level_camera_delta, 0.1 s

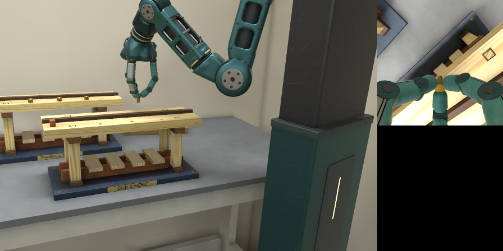R -134 209 1012, -1 100 1, 66 1 -75, 9, tips 0 -13 152, 11 6 152, -11 6 152. Base. Camera 425, 1 28 96, 100 -5 0

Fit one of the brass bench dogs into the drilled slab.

R501493436499487500491t500508496i489494494m511494493 B500500500
